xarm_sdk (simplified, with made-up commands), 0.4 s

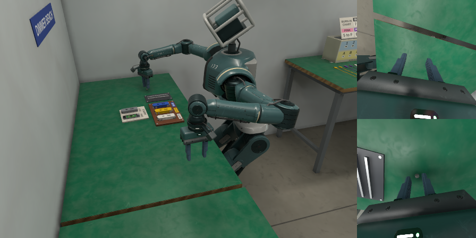R 507 -406 836, 0 -1 -100, 66 -75 1, 28. L 250 518 941, 0 0 -100, 96 27 0, 50. Base. Camera 330 1312 1560, -2 -86 -50, -100 4 -2
right.set_servo_cartesian([507.1, -406.5, 835.7, 179.5, 0.2, 41.4])
right.set_gripper_position(220)
left.set_servo_cartesian([249.9, 518.2, 941.4, 179.8, 0.1, 105.4])
left.set_gripper_position(390)
base.move(0.0, 0.0, 0.0)

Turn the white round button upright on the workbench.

right.set_servo_cartesian([508.5, -406.4, 828.1, 179.4, 0.1, 41.3])
right.set_gripper_position(197)
left.set_servo_cartesian([249.9, 518.1, 941.5, 179.8, 0.1, 105.4])
